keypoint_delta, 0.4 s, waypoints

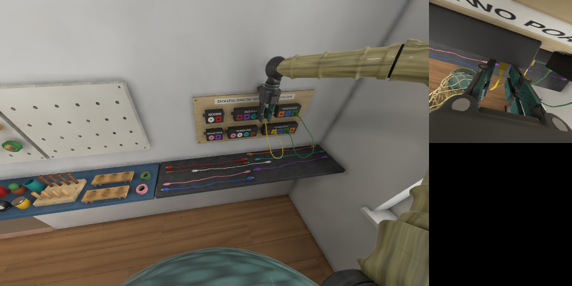R 259 380 657, 1 100 1, 99 -1 15, 30. Base. Camera 1433, 0 65 76, 100 0 0

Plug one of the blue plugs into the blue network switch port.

R502469470500501507501501496 B500500500
